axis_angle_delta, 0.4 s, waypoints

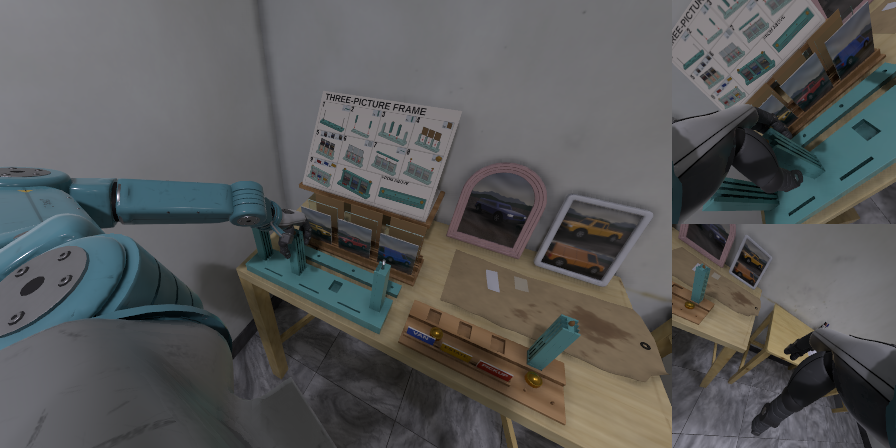R 396 -334 283, 0 0 -100, 100 0 0, 96, tips 15 -12 123, 21 106 124, 4 106 125. L 356 516 120, 1 0 -100, -92 -39 -1, 46, tips 12 -16 123, 27 -77 124, 5 -76 123. Base. Head 51 39. Camera 119 66 604, 49 60 -63, 77 -64 0

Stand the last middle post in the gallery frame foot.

right position: 0.0 0.0 0.0; thumb: 0.0 0.0 0.0; middle: 0.0 0.0 0.0
left position: 0.0 0.0 0.0; rotation: 0.75 0.66 0.02 0.9; gripper: 4.4; thumb: -0.1 -0.2 0.1; index: -0.5 0.0 0.1; middle: -0.1 0.0 0.3
base: 0.0 0.0 0.0
